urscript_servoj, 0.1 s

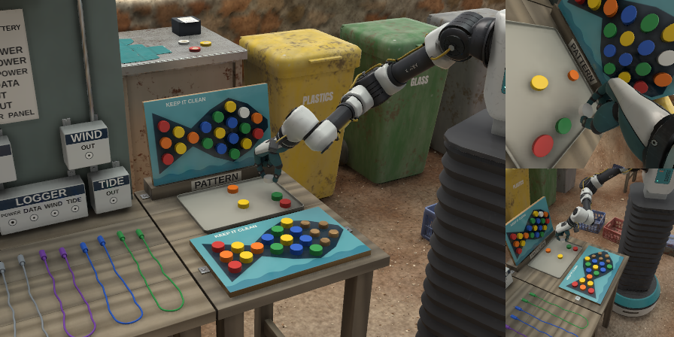R joints -15 53 103 13 -92 93, 298 -572 57, -13 -3 -99, 12 -99 1, 14, tips 15 26 124, 15 65 125, 7 44 69, -10 40 61, -21 40 55. Torso joints 405. Base. Camera 1484 490 850, -65 -62 -44, -69 72 1
servoj([-0.2704, 0.9212, 1.7986, 0.2332, -1.6052, 1.6201])
rq_move(219)
set_thumb([0.015, 0.026, 0.124])
set_index([0.015, 0.065, 0.125])
set_middle([0.007, 0.044, 0.069])
set_ring([-0.010, 0.040, 0.061])
set_little([-0.021, 0.040, 0.055])
set_torso([0.405])
set_base([0.000, 0.000, 0.0000])

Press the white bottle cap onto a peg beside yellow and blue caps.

servoj([-0.1106, 0.6737, 1.8328, 0.0025, -1.7613, 1.4554])
rq_move(255)
set_thumb([0.017, 0.045, 0.118])
set_index([0.017, 0.047, 0.119])
set_middle([0.007, 0.044, 0.067])
set_ring([-0.010, 0.040, 0.059])
set_little([-0.021, 0.040, 0.054])
set_base([0.000, 0.000, -0.0001])
